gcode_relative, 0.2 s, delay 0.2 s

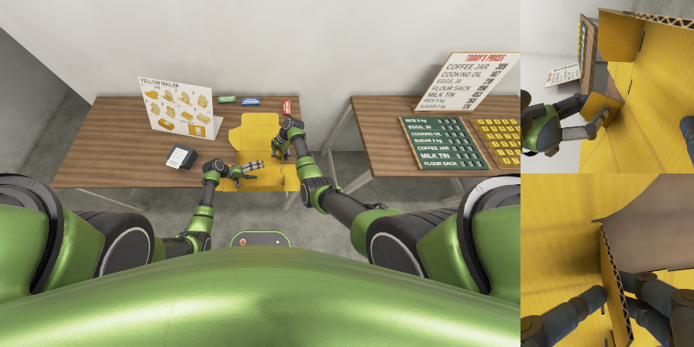R 567 -121 49, -17 -18 -97, 4 -98 18, 3, tips 0 -8 142, 12 12 144, -12 12 144. L 470 14 86, 20 -95 -25, -6 24 -97, 126, tips 0 74 145, 12 -73 147, -12 -73 146. Base. Head 0 66. Camera 90 -1 910, 41 0 -91, 0 -100 0

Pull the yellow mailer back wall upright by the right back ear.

T1 G91 G1 X0.0 Y0.0 Z0.0 A0.0 B0.0 C0.0 S11.3
T1 M100 (thumb) 0.0 -1.7 -0.3
T1 M100 (index) 0.0 -3.4 -0.3
T1 M100 (middle) 0.0 1.6 -0.3
